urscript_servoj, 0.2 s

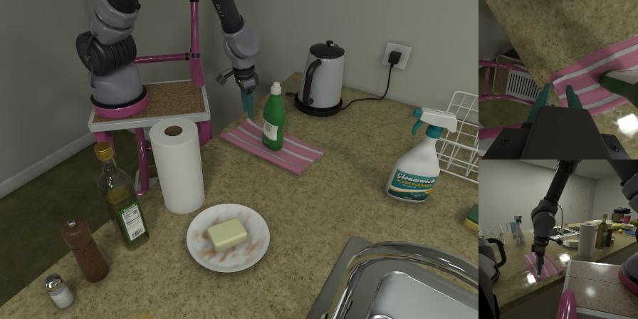R joints -48 34 39 134 -64 25 26, 276 325 55, -3 11 -99, 98 21 0, 32. Camera 1235 130 683, -74 13 -66, 17 99 0
servoj([-0.8312, 0.5929, 0.6871, 2.3384, -1.1139, 0.4411, 0.4612])
rq_move(153)

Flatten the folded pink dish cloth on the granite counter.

servoj([-0.8500, 0.6054, 0.6664, 2.3354, -1.1321, 0.4387, 0.4705])
